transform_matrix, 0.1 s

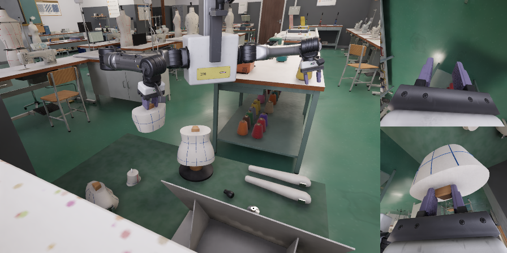R 461 -399 323, -29 -15 -94, 47 -88 0, 32. L 403 422 334, 25 13 -96, -44 -86 -24, 43. Base. Camera 1317 -409 647, -87 18 -46, 22 98 -3
right matrix: 0.833 0.470 -0.292 0.461 0.444 -0.883 -0.155 -0.399 -0.330 -0.001 -0.944 0.323; gripper: 0.032
left matrix: 0.860 -0.445 0.251 0.403 -0.486 -0.864 0.132 0.422 0.158 -0.236 -0.959 0.334; gripper: 0.043
base: 0.000 0.000 0.000

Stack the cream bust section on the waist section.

right matrix: 0.928 0.184 -0.323 0.484 0.174 -0.983 -0.058 -0.353 -0.328 -0.003 -0.945 0.343; gripper: 0.000
left matrix: 0.859 -0.446 0.251 0.403 -0.487 -0.863 0.132 0.422 0.158 -0.235 -0.959 0.334
